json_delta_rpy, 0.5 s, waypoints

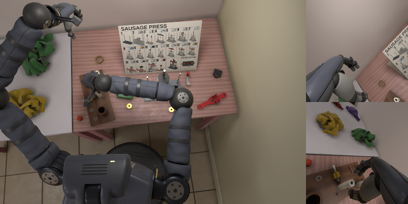R 442 203 888, 0 0 -100, 41 91 0, 43, tips 15 18 124, 24 76 125, 6 76 126, -10 41 66, -21 39 60. L 599 239 1152, 0 0 -100, -100 0 0, 67, tips 15 -6 124, 24 -88 126, 7 -88 125, -10 -41 66, -21 -39 60. Base. Camera 150 -136 1869, 26 4 -96, 15 -99 0

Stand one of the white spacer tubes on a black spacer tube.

{"right": {"position": {"x": 0.3, "y": 0.3, "z": -25.3}, "grip": 0.27, "thumb": {"thumb_x": 0.1, "thumb_y": 8.7, "thumb_z": 0.0}, "index": {"index_x": 0.0, "index_y": -9.7, "index_z": 0.0}, "middle": {"middle_x": 0.0, "middle_y": -9.7, "middle_z": 0.0}, "little": {"little_x": -0.2, "little_y": -0.6, "little_z": -0.4}}, "left": {"position": {"x": 0.0, "y": 0.2, "z": 0.1}, "rotation": {"roll": -0.1, "pitch": -0.1, "yaw": 0.0}, "thumb": {"thumb_x": 0.5, "thumb_y": -0.3, "thumb_z": 0.0}, "index": {"index_x": 0.0, "index_y": 0.4, "index_z": 0.0}, "ring": {"ring_x": -0.1, "ring_y": -0.1, "ring_z": 0.1}, "little": {"little_x": 0.3, "little_y": 0.1, "little_z": -0.1}}}
